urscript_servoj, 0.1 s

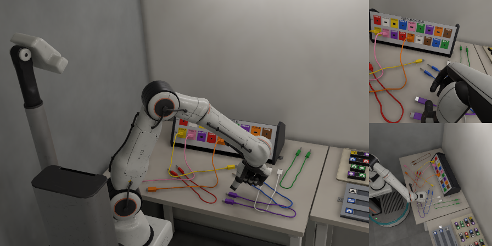R joints 51 20 114 30 56 -78, 462 -269 56, -13 43 -90, 96 -16 -21, 13, tips 24 42 155, 25 91 157, 9 61 105, -14 57 94, -30 56 85. Torso joints 442. Base. Camera -919 -698 1178, 79 36 -50, 38 -92 -7
servoj([0.8941, 0.3549, 1.9912, 0.5243, 0.9752, -1.3606])
rq_move(231)
set_thumb([0.024, 0.042, 0.155])
set_index([0.025, 0.091, 0.157])
set_middle([0.009, 0.061, 0.105])
set_ring([-0.014, 0.057, 0.094])
set_little([-0.030, 0.056, 0.085])
set_torso([0.442])
set_base([0.000, 0.000, 0.0000])

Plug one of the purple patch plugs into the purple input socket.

servoj([0.9495, 0.3744, 2.0128, 0.5852, 0.9980, -1.4909])
rq_move(232)
set_thumb([0.023, 0.043, 0.154])
set_index([0.025, 0.090, 0.157])
set_middle([0.009, 0.062, 0.104])
set_ring([-0.014, 0.056, 0.093])
set_base([0.000, 0.000, -0.0003])
